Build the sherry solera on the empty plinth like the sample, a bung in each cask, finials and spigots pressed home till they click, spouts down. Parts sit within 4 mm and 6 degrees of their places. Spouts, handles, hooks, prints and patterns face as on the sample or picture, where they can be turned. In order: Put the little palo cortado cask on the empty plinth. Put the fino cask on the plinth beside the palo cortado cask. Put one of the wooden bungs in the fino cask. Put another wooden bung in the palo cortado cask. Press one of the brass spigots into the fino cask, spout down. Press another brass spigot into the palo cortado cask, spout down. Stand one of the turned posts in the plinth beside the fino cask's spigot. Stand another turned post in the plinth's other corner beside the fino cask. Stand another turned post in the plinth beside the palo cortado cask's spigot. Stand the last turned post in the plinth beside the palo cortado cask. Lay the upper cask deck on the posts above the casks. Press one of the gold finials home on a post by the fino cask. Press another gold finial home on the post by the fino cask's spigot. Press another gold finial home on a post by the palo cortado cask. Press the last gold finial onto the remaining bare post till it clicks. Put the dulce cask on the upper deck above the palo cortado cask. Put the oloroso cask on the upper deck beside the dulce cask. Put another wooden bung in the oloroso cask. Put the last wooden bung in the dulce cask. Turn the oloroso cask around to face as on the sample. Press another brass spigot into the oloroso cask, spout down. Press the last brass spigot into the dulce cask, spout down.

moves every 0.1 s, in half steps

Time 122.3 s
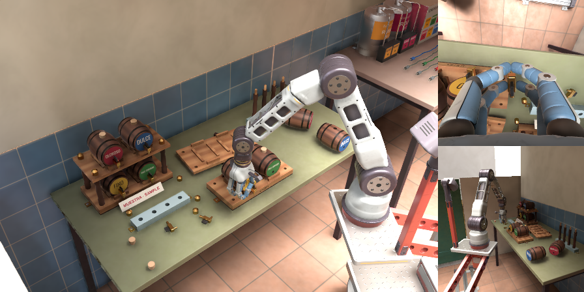C538 R527792558501600500432501427000t519494646i518507646m482515647r482487647e591664552

R612506538501508498500
R608510547501508498500
R601518557501508498500
R593524566501508498500
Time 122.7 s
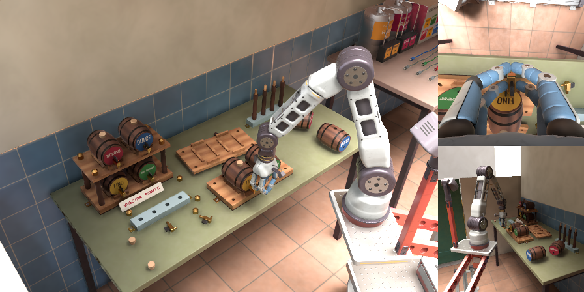C538 R549795568501600500428501431000t519494646i518507646m482515647r482487647e604658555

R583534577501508498500
R574536584501508498500
R563538584501506498500
R552536579501504498500
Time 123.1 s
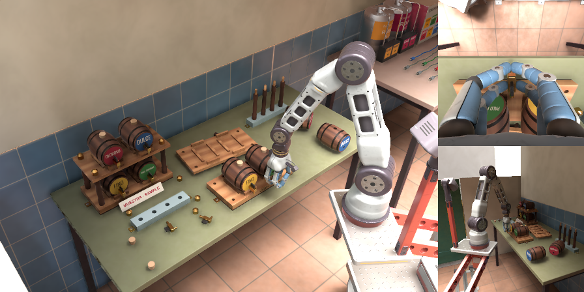C538 R563802584502600500424501435000t519494646i518507646m482515647r482487647e606658563

R542532567501504498500
R533526557
R521516540502502501500
R507510527
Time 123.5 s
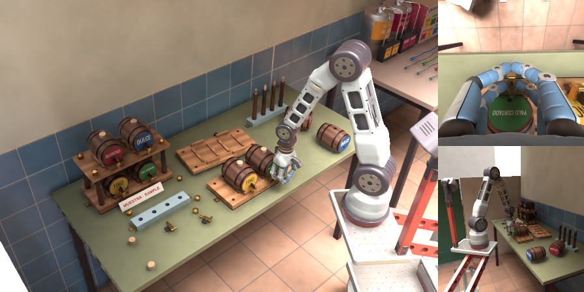C538 R569807594502600499423501436000t519494646i518507646m482515647r482487647e604660571

R500504515
hold
hold
hold
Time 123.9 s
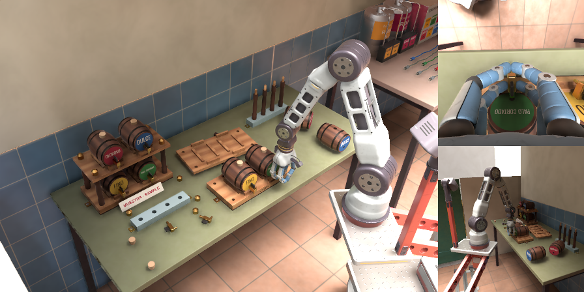C538 R569807595502600500423501436000t519494646i518507646m482515647r482487647e604661572

R497498501
R496496505
R495496506
R495498506
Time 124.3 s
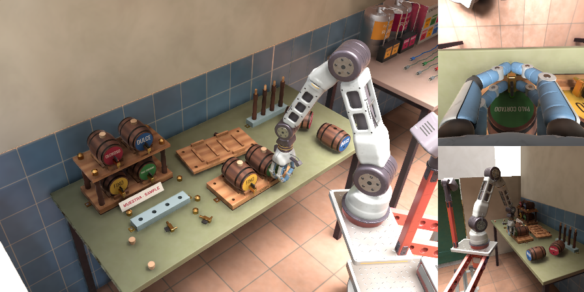C538 R568806596502600500423501436000t519494646i518507646m482515647r482487647e604661572

R496500505
R496500505
R496500505
hold
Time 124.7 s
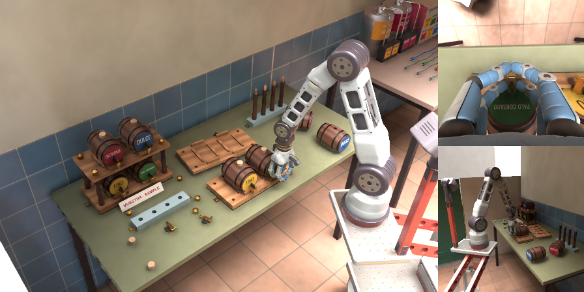C538 R567806597502600500423501436000t519494646i518507646m482515647r482487647e603661572

hold
R500500500
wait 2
R496500505
R493500510
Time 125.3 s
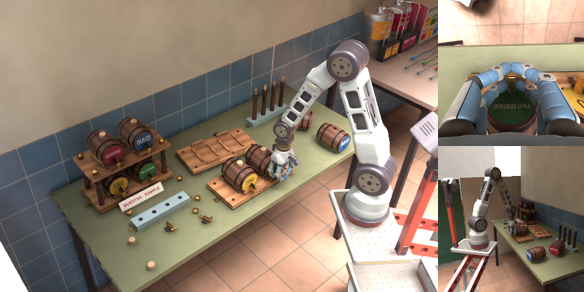C538 R567807598502600500423501436000t519494646i518507646m482515647r482487647e603661573

R490500513
R490500513
R490500513
R490498513
